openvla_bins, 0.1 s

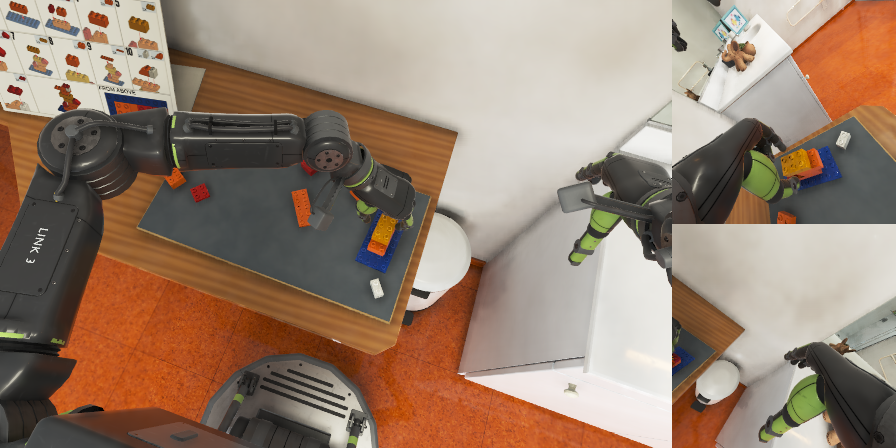R 312 -12 539, 0 36 93, 32 -88 34, 96, tips 15 -12 123, 21 106 124, 4 106 125, -13 107 122, -28 104 102. L 83 -4 746, -1 35 94, -97 -24 8, 27, tips 15 -18 124, 15 -75 125, 6 -43 72, -10 -41 62, -21 -40 57. Base. Camera 1563, 0 -36 -93

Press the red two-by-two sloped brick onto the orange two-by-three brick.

128 128 128 128 128 128 255 128 128 128 128 128 128 128 128 128 128 128 128 128 128 128 123 122 129 128 118 101 69 128 128 128 128 128 128 128 128 128 128 128 129 128 128 128 128 128 128
